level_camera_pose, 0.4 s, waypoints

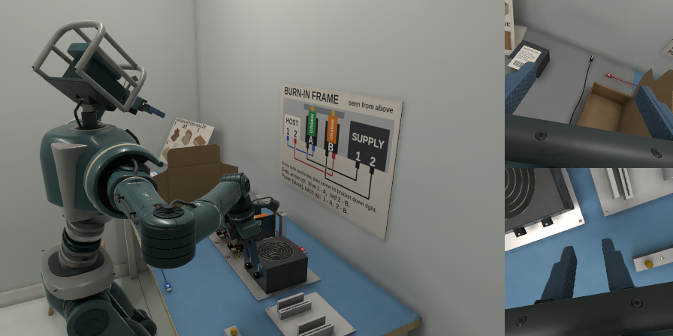R 2 510 820, 21 97 8, 34 0 -94, 30. L -400 240 1476, 68 51 52, 61 -1 -79, 110. Base. Camera 669, 0 31 95, 100 0 0
R500628455521597508534500406030 L400560619568551552561499421110 B500500500

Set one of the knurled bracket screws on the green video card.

R489651425499600500529500404030
